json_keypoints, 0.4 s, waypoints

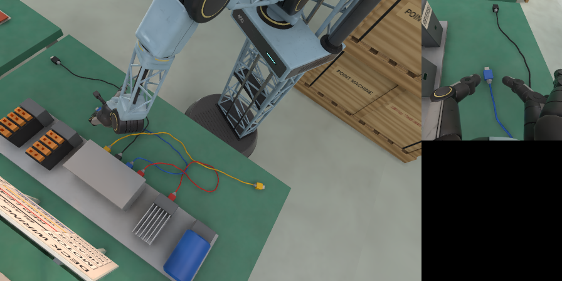R 748 -70 918, 14 -69 -71, -95 -29 9, 45, tips 0 -35 176, 30 124 157, 0 33 178, -30 124 157. Base. Camera 787 493 1825, -37 -25 -90, -84 50 21
{"arm": {"points": [730.9, 12.4, 1003.5, 778.9, -61.1, 915.5, 716.7, -79.7, 921.2], "thumb": [0.0, -35.2, 175.7], "index": [30.3, 124.3, 156.8], "middle": [0.0, 33.2, 177.7], "ring": [-30.3, 124.3, 157.1]}, "base": [0.0, 0.0, 0.000]}

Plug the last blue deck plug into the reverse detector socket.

{"arm": {"points": [731.3, 7.4, 995.3, 780.8, -65.2, 907.3, 718.7, -85.1, 913.2], "thumb": [0.0, -34.2, 175.7], "index": [30.3, 124.5, 157.6], "middle": [0.0, 33.0, 177.6], "ring": [-30.3, 124.1, 157.3]}}
